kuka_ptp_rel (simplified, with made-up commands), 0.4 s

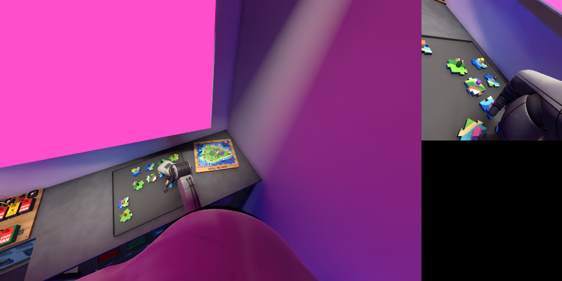R joints -30 0 113 20 -77 -28, 447 316 75, 2 7 -100, 50 86 7, 19, tips 20 29 148, 20 83 150, 8 51 87, -14 49 78. Torso joints 712. Base. Head 9 50. Camera 107 11 868, 64 10 -76, 15 -99 0

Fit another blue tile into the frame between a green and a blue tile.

PTP_REL {A1 -8.59, A2 -2.60, A3 3.12, A4 -21.30, A5 3.50, A6 30.59}
GRIP(18.5)
SET_middle({middle_x 0.1, middle_y 0.6, middle_z 1.0})
SET_ring({ring_x 0.0, ring_y 0.0, ring_z 1.2})
